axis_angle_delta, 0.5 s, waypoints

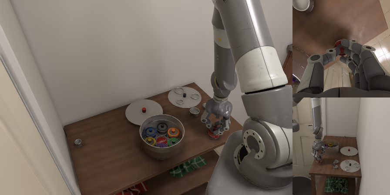R 256 -330 58, -1 -1 -100, -97 -25 2, 10, tips 0 -15 175, 30 8 175, 0 18 178, -30 7 175. Base. Camera 125 445 870, 42 -64 -64, -85 -52 -4

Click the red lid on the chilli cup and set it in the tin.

position: 0.5 0.5 2.0; rotation: 0.59 0.78 0.22 0.4; gripper: 0.0; thumb: 0.0 1.3 -0.5; index: 0.0 0.0 0.0; middle: 0.0 -1.3 -0.3; ring: 0.0 0.0 0.0
base: 0.0 0.0 0.0
